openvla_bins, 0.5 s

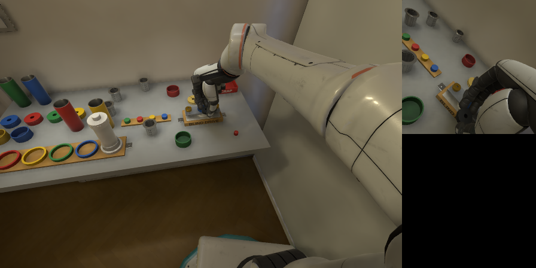R 18 -92 662, 0 66 75, -44 -67 59, 24, tips 21 41 177, 34 86 178, 9 87 178, -14 61 79, -31 60 72. Base. Camera 556, 0 -67 -74

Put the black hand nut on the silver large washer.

118 70 151 128 113 112 18 128 128 128 128 128 128 128 128 128 128 128 128 128 128 128 128 128 128
